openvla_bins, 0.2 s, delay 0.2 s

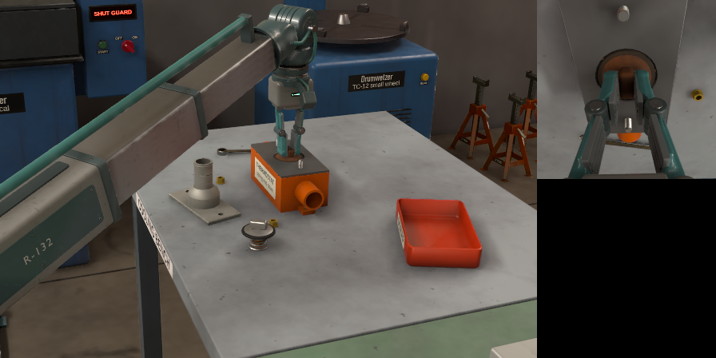R 38 -61 1492, -2 91 40, -94 12 -32, 13. Base. Camera 635, 2 -92 -40

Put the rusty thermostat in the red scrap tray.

128 118 124 128 128 128 0 128 128 128
